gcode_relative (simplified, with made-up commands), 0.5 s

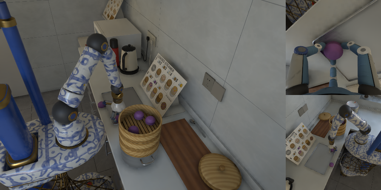R 352 189 21, 0 0 -100, 88 47 0, 47, tips 0 -31 145, 27 16 146, -27 15 146. Base. Camera 121 -741 968, 31 72 -62, 93 -37 3

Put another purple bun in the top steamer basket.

G91 G1 X0.4 Y-0.1 Z47.6 A0.1 B0.3 C-0.3 S31.9
